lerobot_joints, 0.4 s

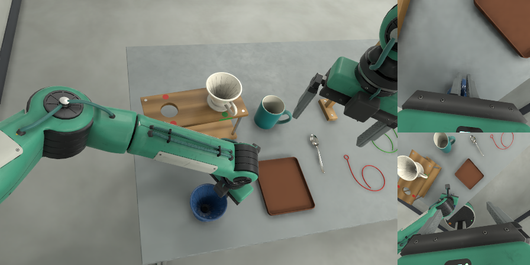R joints 105 34 -93 82 -78 97 -132, 665 -197 401, 0 0 -100, 0 -100 0, 110. L joints 75 -1 -104 64 81 -71 -136, 610 -91 29, 1 1 -100, -41 -91 -1, 12. Torso joints 671. Camera 305 -51 786, 51 12 -85, 42 -90 12
{"right_j1.pos": 105.5, "right_j2.pos": 33.9, "right_j3.pos": -93.1, "right_j4.pos": 81.9, "right_j5.pos": -78.1, "right_j6.pos": 97.2, "right_j7.pos": -131.6, "right_grip.pos": 100, "left_j1.pos": 75.1, "left_j2.pos": -0.8, "left_j3.pos": -104.4, "left_j4.pos": 64.2, "left_j5.pos": 81.1, "left_j6.pos": -71.1, "left_j7.pos": -135.5, "left_grip.pos": 11, "t1.pos": 670.6}

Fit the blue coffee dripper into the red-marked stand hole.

{"right_j1.pos": 105.5, "right_j2.pos": 33.9, "right_j3.pos": -93.1, "right_j4.pos": 81.9, "right_j5.pos": -78.2, "right_j6.pos": 97.2, "right_j7.pos": -131.6, "right_grip.pos": 100, "left_j1.pos": 75.7, "left_j2.pos": -0.6, "left_j3.pos": -103.9, "left_j4.pos": 64.9, "left_j5.pos": 81.5, "left_j6.pos": -71.9, "left_j7.pos": -135.4, "left_grip.pos": 0, "t1.pos": 670.7}
